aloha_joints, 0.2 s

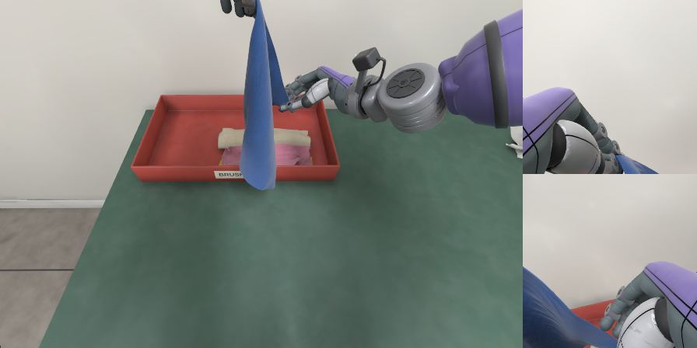R joints 141 42 -145 119 165 25 13, 529 -51 265, 14 81 -56, 99 -17 0, 23, tips 15 27 125, 21 65 126, 4 66 125, -13 64 122. L joints 149 31 -103 130 50 -84 107, 485 17 442, 53 -8 -85, -85 -1 -53, 0, tips 16 -46 125, 23 -53 126, 5 -42 123, -13 -47 122. Torso joints 471. Base. Head 0 54. Camera 140 0 549, 59 0 -81, 0 -100 0
[2.604, 0.541, -1.805, 2.277, 0.872, -1.460, 1.874, 0.00, 0.016, -0.046, 0.125, 0.023, -0.053, 0.126, 0.005, -0.042, 0.123, -0.013, -0.047, 0.122, 2.467, 0.742, -2.524, 2.080, 2.880, 0.433, 0.223, 0.24, 0.015, 0.027, 0.125, 0.021, 0.065, 0.126, 0.004, 0.066, 0.125, -0.013, 0.064, 0.122, 0.471, 0.000, 0.000, 0.000, 0.001, 0.944]

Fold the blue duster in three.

[2.604, 0.541, -1.805, 2.278, 0.871, -1.460, 1.874, 0.00, 0.020, -0.084, 0.103, 0.018, -0.025, 0.113, 0.005, -0.035, 0.118, -0.013, -0.047, 0.122, 2.469, 0.740, -2.525, 2.080, 2.880, 0.433, 0.224, 0.14, 0.015, 0.032, 0.125, 0.021, 0.059, 0.126, 0.004, 0.061, 0.125, -0.013, 0.058, 0.122, 0.471, 0.000, 0.000, 0.000, -0.001, 0.944]
